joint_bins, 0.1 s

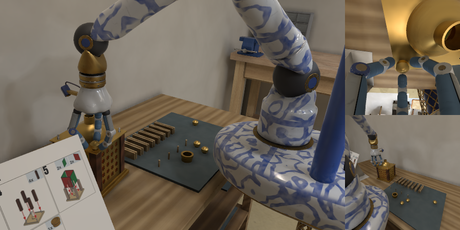R joints -58 39 -25 93 19 52 144, 446 326 169, 1 0 -100, -47 -88 0, 32, tips 0 -24 147, 21 11 146, -21 12 147. Torso joints 577. Base. Camera -58 820 542, 46 -80 -39, -85 -52 6

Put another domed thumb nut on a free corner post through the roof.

128 127 128 128 127 129 128 59 128 128 128 128 128 128 128 128 128 128 128 128 128
